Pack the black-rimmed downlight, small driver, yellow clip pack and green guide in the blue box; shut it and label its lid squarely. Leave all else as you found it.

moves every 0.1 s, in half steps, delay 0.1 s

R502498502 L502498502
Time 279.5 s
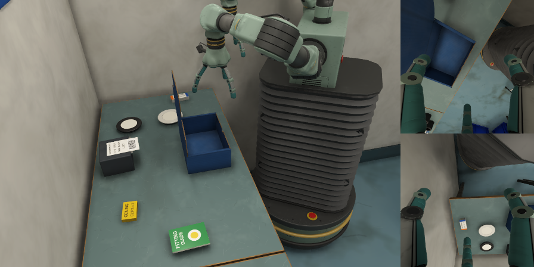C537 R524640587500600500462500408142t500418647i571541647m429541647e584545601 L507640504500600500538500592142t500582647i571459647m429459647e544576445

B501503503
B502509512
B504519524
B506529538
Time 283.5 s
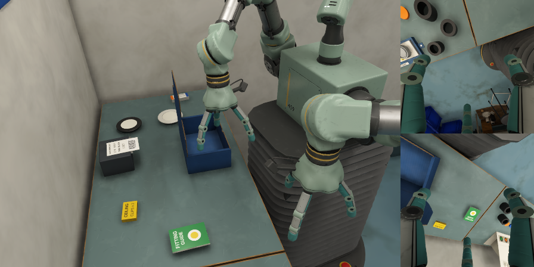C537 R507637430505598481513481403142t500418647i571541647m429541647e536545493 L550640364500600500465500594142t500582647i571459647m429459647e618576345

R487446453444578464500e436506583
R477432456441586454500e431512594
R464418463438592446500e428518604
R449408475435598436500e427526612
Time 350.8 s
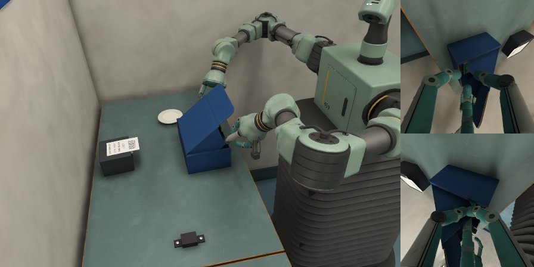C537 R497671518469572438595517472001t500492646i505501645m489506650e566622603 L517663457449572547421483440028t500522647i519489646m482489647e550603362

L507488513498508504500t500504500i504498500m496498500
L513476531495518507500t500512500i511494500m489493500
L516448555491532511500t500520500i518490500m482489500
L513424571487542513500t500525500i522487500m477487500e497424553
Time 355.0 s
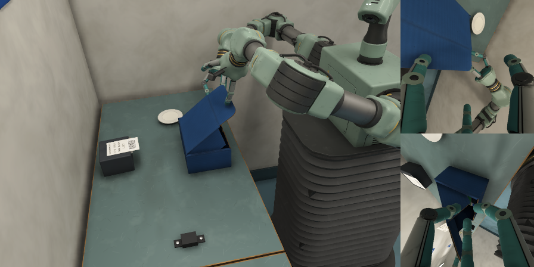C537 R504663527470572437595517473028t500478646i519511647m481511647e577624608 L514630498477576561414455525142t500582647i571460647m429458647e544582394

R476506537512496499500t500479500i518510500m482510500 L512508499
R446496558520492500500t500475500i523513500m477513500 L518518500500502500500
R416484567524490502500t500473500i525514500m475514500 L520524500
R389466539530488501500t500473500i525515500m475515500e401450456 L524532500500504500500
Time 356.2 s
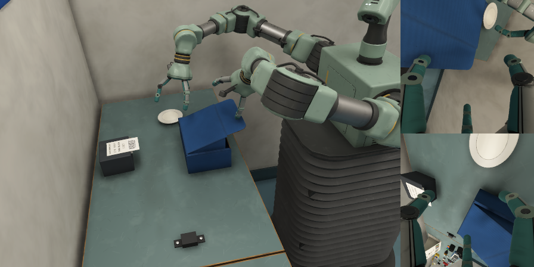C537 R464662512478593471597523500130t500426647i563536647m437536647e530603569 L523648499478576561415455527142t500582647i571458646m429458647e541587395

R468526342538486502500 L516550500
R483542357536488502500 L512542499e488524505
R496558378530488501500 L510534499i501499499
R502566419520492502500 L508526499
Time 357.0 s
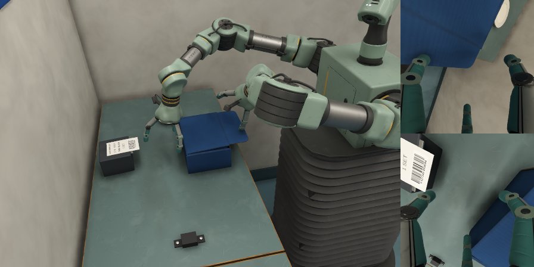C537 R459678480479598496596521517129t500427647i563536647m437536647e516605535 L526660499478576561415455527142t500582647i572458646m429458647e538593397

hold
hold
L502498498502500500500i499499500
hold
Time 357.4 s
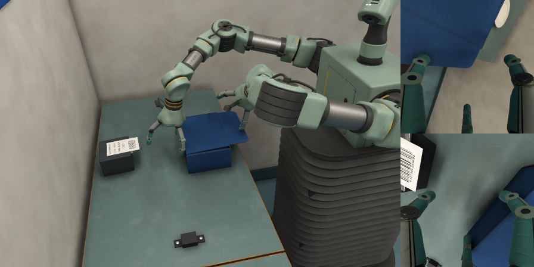C537 R461680480480598496596521517129t500427647i563536647m437536647e516605536 L526660499478576561415455527142t500582647i572458646m429458647e538593397

Li499500500
L504504500
L504512500
L502522498500502500500
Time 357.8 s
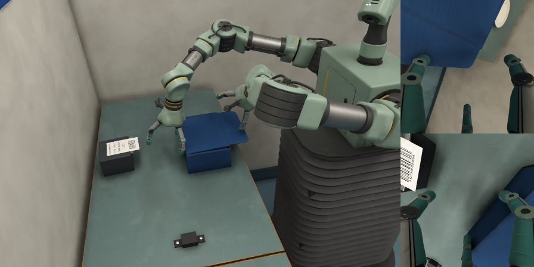C537 R461680480480598496596521517129t500427647i563536647m437536647e516605536 L526660499479576561415455526142t500582647i571458646m429458647e538594397

L498530498
L494532499i500500501
L492534497
L490532497
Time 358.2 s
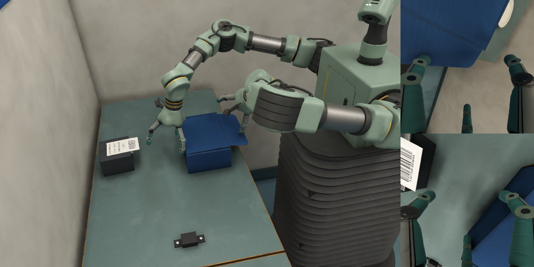C537 R461680480480598496596521517129t500427647i563536647m437536647e516605536 L525665499479576561415455527142t500582647i570458647m429458647e536597397

L488532497e492528497
L492534499i502501499e492528499
L502542500i503501499
L508550501
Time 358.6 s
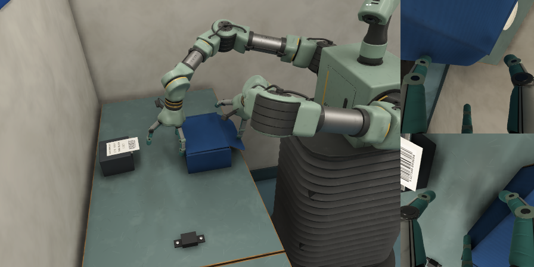C537 R461680480480598496596521517129t500427647i563536647m437536647e516605536 L523670499479577561415455528142t500582647i569459648m429458647e535601398

L510550501i504500498
L506542501i505499498
Rm500501500 L502528500i506499497
L498508498i506500498
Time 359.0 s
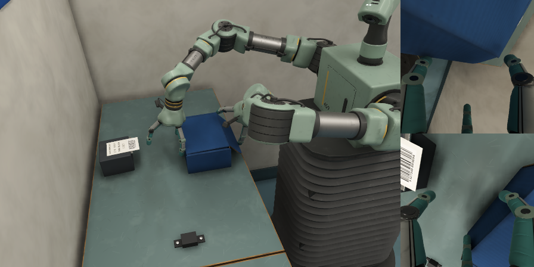C537 R461680480480598496596521516129t500427647i563536647m437536647e516605536 L525677499479577561415455527142t500582647i568459647m429458647e534606398

L492484497i505501498
L485464495i505502499e508470495
L479448494e512456495
Ri500501500m499503499 L475440494i505505499e515446490
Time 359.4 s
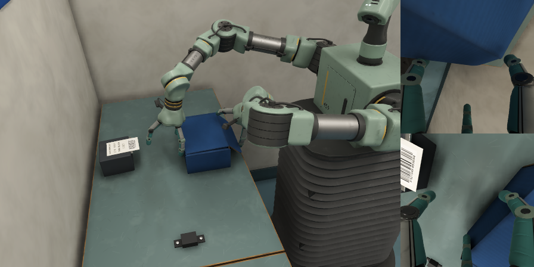C537 R460680480479598496596521516128t500427647i563536647m437534647e516605536 L524676499480576561414456527142t500582647i571455646m429458647e534605398

Rm499505499 L471438493i504506500e515452492
Ri500502500 L471440493i504507500e515456492
Rm499506499 L469442493i504508500e513464493
Rm499507499 L469450493e511470493
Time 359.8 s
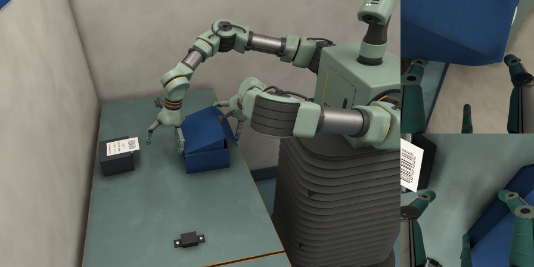C537 R460680480479598496596521516128t500427647i563535647m438533647e516605536 L519667498480576561414456526142t500582647i572456646m429458647e537597396

L467458493i503507500
Ri499502500m498507498 L463472494498500500500
L455486497493500493500i502505500
Rm499506498 L458500502484500486500
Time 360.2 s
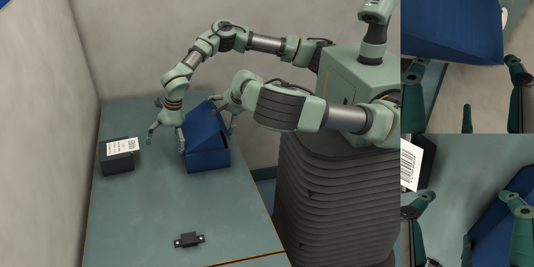C537 R460680480479598497596521516130t500427647i563536647m437536647e516605535 L514661497480577561414456527142t500582647i572460646m429458647e537595396

L467510509474500481500i502503500
L482514516468500479500i502502500
L492516519462500480500i501502500
L500518518462500484500
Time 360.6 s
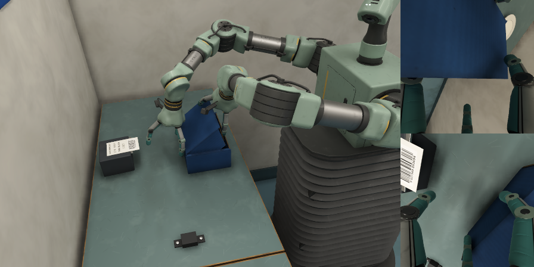C537 R460680480479598497596521516130t500427647i563537647m437538646e516605535 L509663498487585551410468530142t500582647i573461646m429458647e536595403

Ri501501499m499503499 L506518517463500488500i500502500
L510520515465500492500i500502500
Ri501500500m499502500 L513518513467502495500t500497501
R500490502i501500500 L513518513471496495500t500496501i501501500
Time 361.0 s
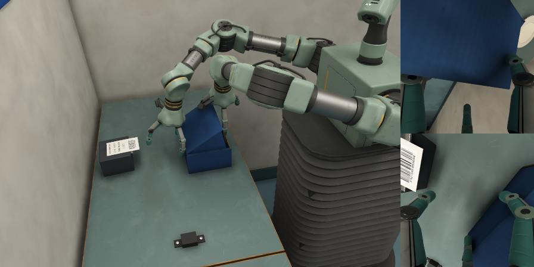C537 R460680480479598497596521516130t500427647i563537646m437539646e516605535 L509667501495595530408484535142t500584646i571460647m429458647e537593421

R493480509m499501500 L514520515475488492500
R490460517 L516526516479480492500t500496502
R489440527m500498501 L516534516485480493500i499499500
R493426529i500499500m501497501 L515538512491484495500i499498500
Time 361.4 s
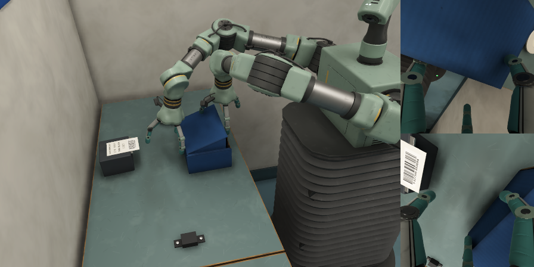C537 R459677482480598496596521517132t500427647i563537647m436540646e517603537 L511671503497599517405492530142t500582647i572461647m429458647e539593432

R496422524 L513536507496490496500
R500438516m501498500 L508528501
R501460508
hold
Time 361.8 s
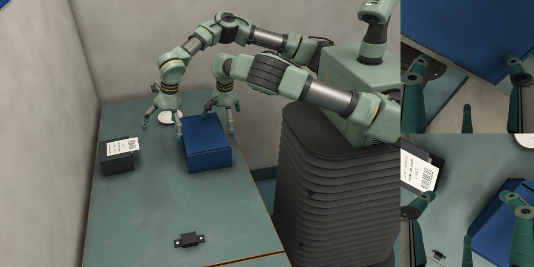C537 R458666486480598496596521517130t500427647i563536647m437537647e519597539 L512677505497599514403494524142t500582647i571459647m429458647e538595434

hold
hold
Rt500503500i496498500m504498500 L504478498t500495500i496502500m504503500
Rt500511500i489494500m510494500 L504456498t500488500i489506500m511507500
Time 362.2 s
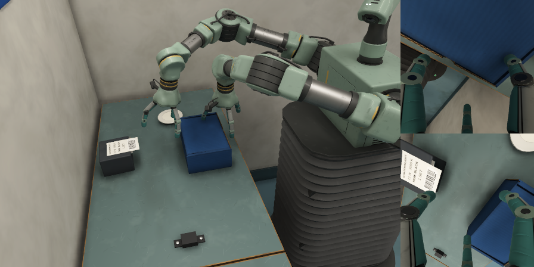C537 R458664486480598496596521517130t500427647i563536647m437536647e519597539 L512677505497599514403493524142t500582647i571459647m429459647e538595434

Rm510494500 L504436500m510506500
Rt500509500i490494500m510494500 L504434500t500491499i490505499m509505499
Rt500505500i490494500m510494500 L502452498t500494500i490505500m509505500
Rt500504500i489494500m510494500 Lt500494500i490506500m509505500
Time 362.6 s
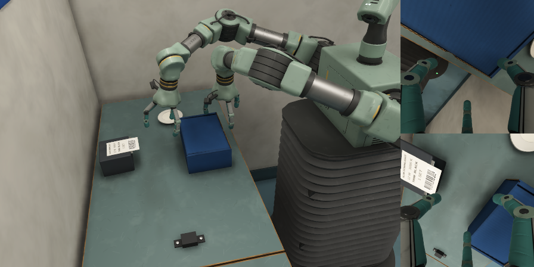C537 R458665486480598496596521517102t500439647i550529647m450529647e519597539 L513667505498599513403495524118t500568647i557467646m442467647e540590434

Rt500505500i489494500m510494500 Lt500494500i489506500m510506500
Rt500507500i489494500m510494500 Lt500494500i490506500m510506500
Rt500509500i490494500m510494500 Lt500493500i490506500m510506500
Rt500509500i490494500m510494500 Lt500492500i490506500m510506500
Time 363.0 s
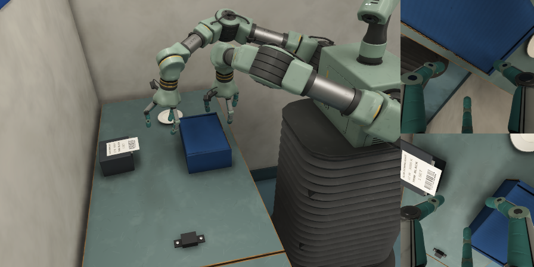C537 R458665486480598496596521517079t500446647i538522647m461522647e519597539 L512667505498599514403495524095t500561647i545474647m454473647e540590434

Rt500509500i490494500m511494500 Lt500491500i490506500m510506500
Rt500511500i496498500m509495500 Lt500491500i490506500m510506500
Rt500512500i496497500m505498500 Lt500491500i490506500m511506500
Rt500512500i497498500m503498500 Lt500491500i490506500m511506500
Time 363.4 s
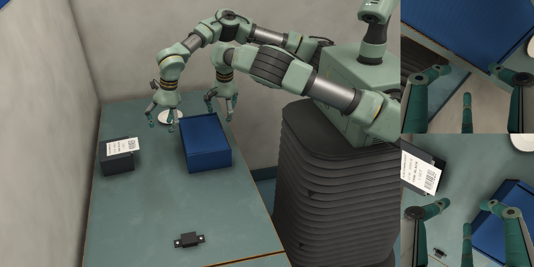C537 R458665486480598496596521517056t500459647i530517647m472516647e519597539 L512667505498599513403495524070t500550647i534480647m465480647e540590434

Rt500502499m503498499 Lt500489500i490506500m511506500 B500498501
Rt500504499i491495498m508495498 Lt500488500i496503500m505503500 B499490504
Rt500504500i499500500m501500500 Lt500488500i496502500m504502500 B497477508
Rt500507499i495497498m504498499 Lt500491500i499500500 B495462514
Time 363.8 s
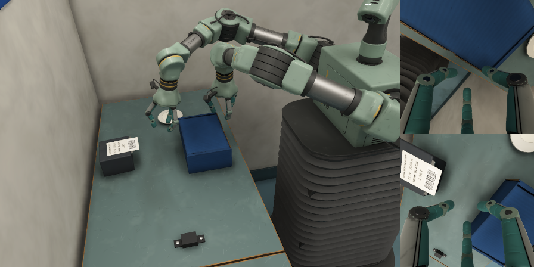C537 R458664487480598497596521518043t500466646i524514646m477513646e518597541 L512666506498599514403495523048t500536647i526485647m474485647e540590437

Rt500500501i503502501m496502501 Lt500497499i493504498m507504498 B494450518
Rt500501500 Lt500495500i499501500m501501500 B493442521
Rm497502501 Lt500495498i495503498m505503498 B493440522
L502498498t500499500i502499501m498499501 B493442522
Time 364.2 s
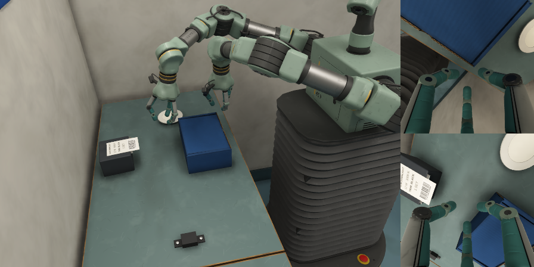C537 R456665502480598495595521523046t500468647i526515647m474515646e513597557 L509667523497599513402495518038t500529646i522487646m478487646e541590454

Lt500499500 B494449519
Lt500500501 B495459515
B497473510
B499488505
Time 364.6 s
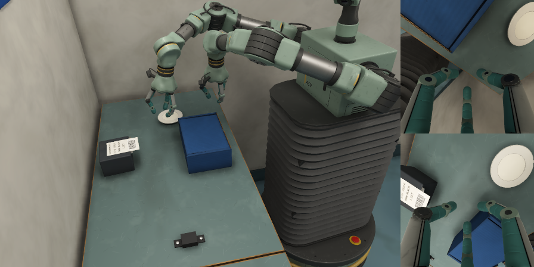C537 R453665511480598494594521527046t500469647i527515647m474515647e508597569 L505667535497599513401495514039t500528647i524486647m476486647e541589467

hold
hold
hold
hold
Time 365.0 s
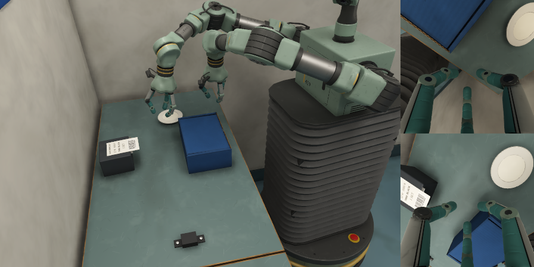C537 R453665510480598495594521527046t500469647i527515647m474515647e508597569 L505666534496599514401495513039t500528647i524486647m476486647e541589467

hold
hold
hold
hold
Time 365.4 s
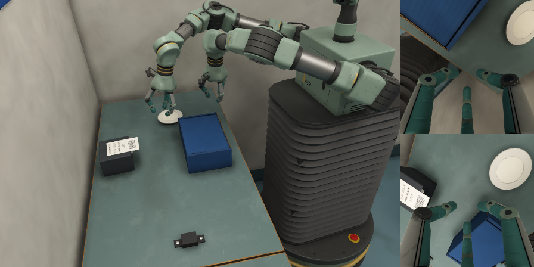C537 R453665511480598494594521527046t500469647i527515647m474515647e508597570 L505667535497599513401495514039t500528647i524486647m476486647e541590468

hold
hold
hold
L496496478500498502500
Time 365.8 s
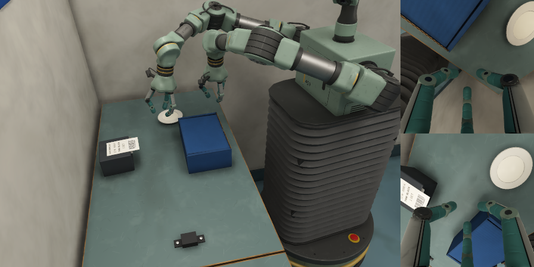C537 R453665511480598494594521527046t500469647i527515647m474515647e508597570 L505667535496599513401495513039t500528647i524486647m476486647e541590468

L485494455498494504500
L472492420497490506500
L461490395495488509500
L455488374493486509500
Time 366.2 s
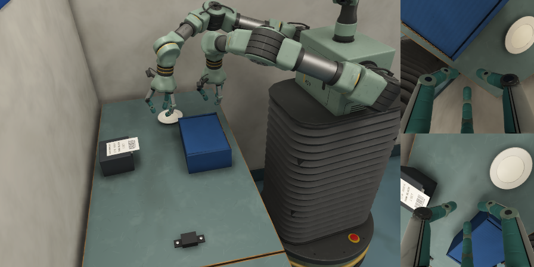C537 R453665511480598494594521527046t500469647i527515647m474515647e508597570 L501666525493599512401492509039t500528647i524486647m476486647e541588460

L450486362493484511500
L447486359493482511500
R502498498500500502500 L447486357493482511500
R496502484499500508500 L447486357493482511500
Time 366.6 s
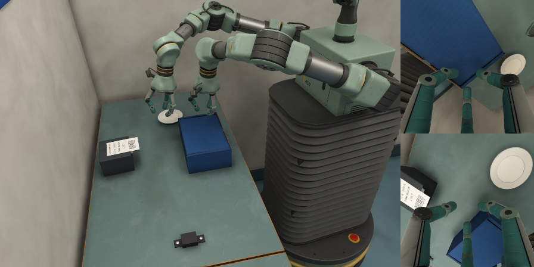C537 R453665511480598494594521527046t500469647i527515647m474515647e508597570 L492664502486599507401486500039t500528647i524486647m476486647e543585446

R487510467495502515500 L447488359493482511500
R476522442493502527500 L447488359491482513500
R464532421490502537500 L447488359493482513500
R456538404489502547500 L450488364493484511500
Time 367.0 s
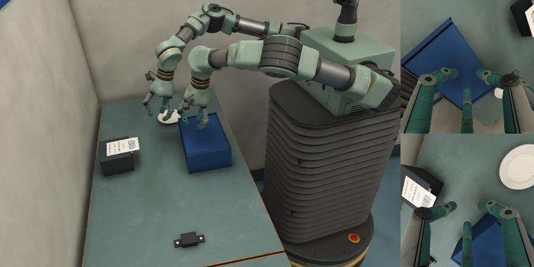C537 R449668504468594491591533525046t500469647i527515647m474515647e507600566 L483662479480598501402480491039t500528647i524486647m476486647e546584434

R453538394487504552500 L453488374493486509500
R455538398487504550500 L464490401495488507500
R459538410486502544500 L474492426495490507500
R465536437491502529500 L486494459
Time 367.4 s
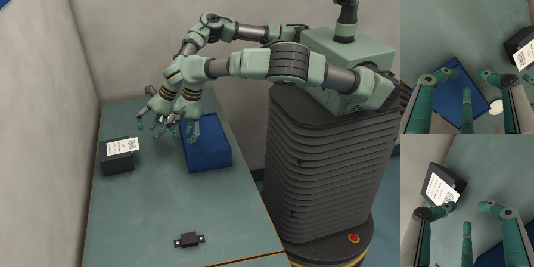C537 R441674488446583487581555521046t500469647i527515647m474516647e505604558 L476661461476597497404476485039t500528647i524486647m476486647e548585427

R472532463494500519500
R484522486
hold
hold
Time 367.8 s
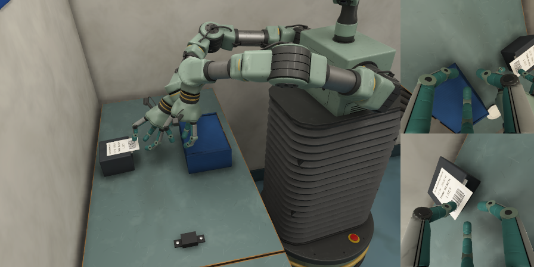C537 R436679482438576484574564519046t500469647i527515647m474516647e504612551 L474661458475597495405474483039t500528647i524486647m476486647e548585425

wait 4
R500496502 L502498502
hold
hold
hold
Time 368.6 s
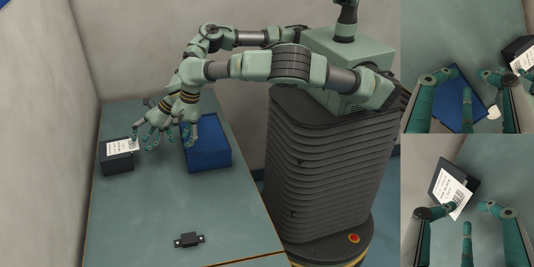C537 R436679482437576484574565519046t500469647i527515647m474516647e504612551 L474661458475597495405474483039t500528647i524486647m476486647e548585425

R490498499t500504500i496498500m504498500
R478500496t500505500m504497500 L504496502
R471500493i495497500m504497500
R473498493t500505500i495497500m504497500
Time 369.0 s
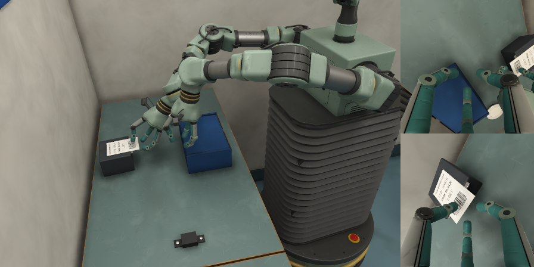C537 R433679481438577484574564519038t500473646i523514647m477513647e504614549 L475661458475597495405474483039t500528647i524486647m476486647e548585426

R481486494t500505500i496497500m504498500
R488478497t500505500i495497500m505498500
R492470499t500505500i495497500m505498500
R492470499t500505500i495497500m504497500
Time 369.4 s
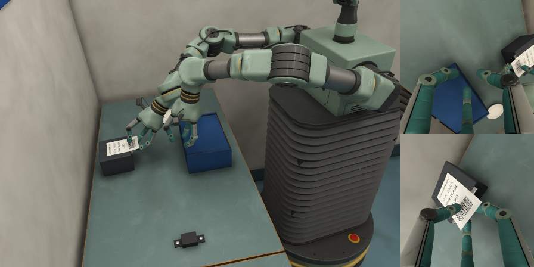C537 R430678480438577484574564519028t500478646i519511647m481511647e504614547 L475661458475597495405474483039t500528647i524486647m476486647e548585426

R490472497t500505500i495497500m504497500 L502498500
R490480497t500505500i495497500m504497500
R494486499t500505500i495497500m505497500
R498492498t500505500i495497500m505497500
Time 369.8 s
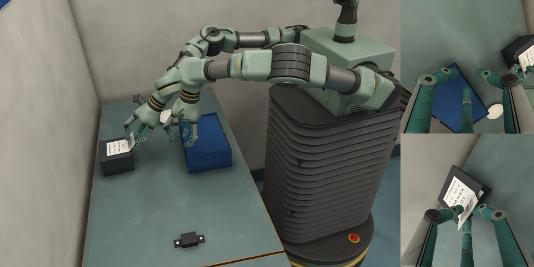C537 R428674480438576484574564519014t500485647i513507647m486508647e505613546 L474661458475597495405474483039t500528647i524486647m476486647e548585426

R500494500t500505500i496498500m505497500
Rt500501500i497498499m503499499
Rt500505498i493496496m507496496
Rt500501500i497498499m503499499
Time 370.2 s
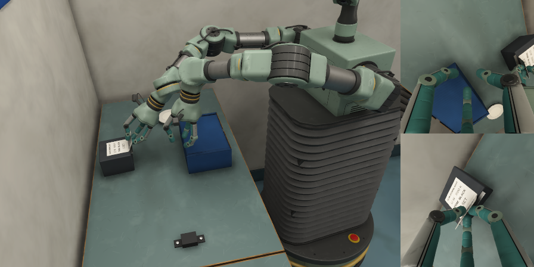C537 R427673480437576484574565519006t500488647i509505647m491505646e505613545 L474661458475597495405474483039t500528647i524486647m476486647e548585426

Rt500505498i494497497m505497497
Rt500507497i491495495m508495496
Rt500508496i490494494m509495495
Ri491495495
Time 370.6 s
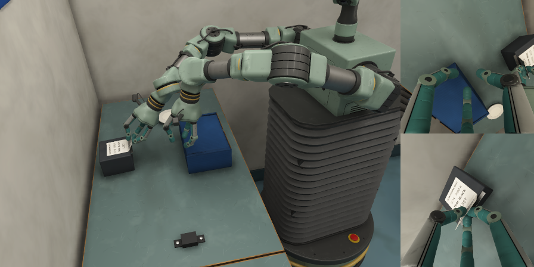C537 R427673480438576484574564519000t500491646i506504645m493504645e505613545 L474661458475597495405474483039t500528647i524486647m476486647e548585426

Rt500506497i492495495m507496496
Ri493496496
R502490500t500505498i494496497m505497497
R502476500t500504498i495497497m505497498
R498454500m504497498
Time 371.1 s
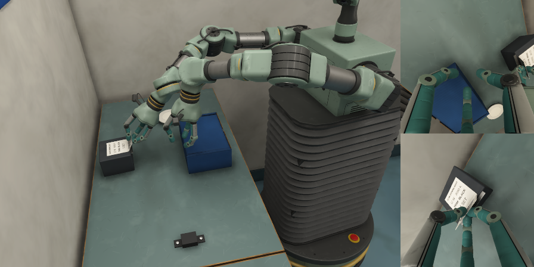C537 R427673480438576484574564519000t500491646i506504646m494504645e505612545 L474661458475597495405474483039t500528647i524486647m476486647e548585426

R494432499i496497497
R494414499t500503499i496497498m504498498
R500394500i496498498m503498498
R529398505500502500500
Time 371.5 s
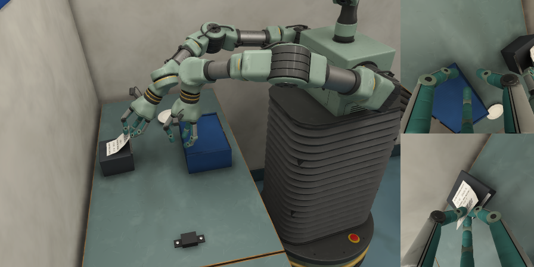C537 R426662479437576484574565519000t500491646i506504646m493504645e506606544 L474661458475597495405474483039t500528647i524486647m476486647e548585426

R567420511i497498498
R604452515500504500500t500502499i498499499m502499499
R625478519500504502500t500501499m501499499
R633492521i499499499
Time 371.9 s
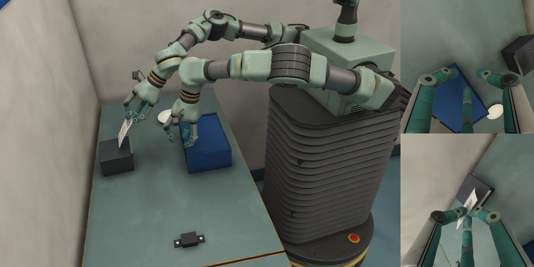C537 R436650481437576485574565518001t500491646i506504646m493504646e509594552 L475661458475597495405474483039t500528647i524486647m476486647e548585425

R637498522500504502500e518448542
R637500520500504500500t500502499i498498499m503498499e521450532
R637500520500506500500t500503498i497498498m504498498
R635500520i496498498
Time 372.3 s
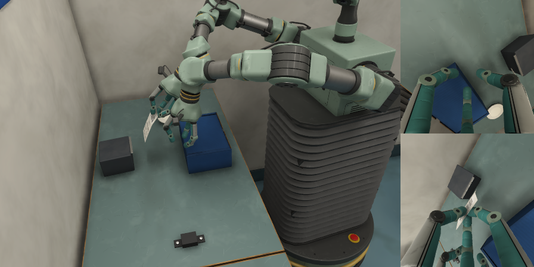C537 R458650484436575486573566516001t500490646i506504646m493504646e512585559 L474661458475597495405474483039t500528647i524486647m476486647e548585425

R635498520500504502500
R633498519500504502500t500503499i496497498
R628498517500504502500
R612498515500504500500
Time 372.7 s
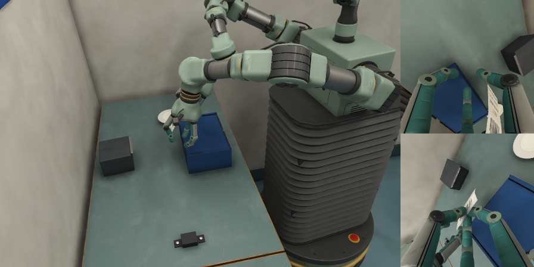C537 R480650488434574487573567514001t500490646i506504646m493504645e516578560 L475661458475597495405474483039t500528647i524486647m476486647e548585426

R588498513e516474484
R557498510m504498498
R531498505
hold
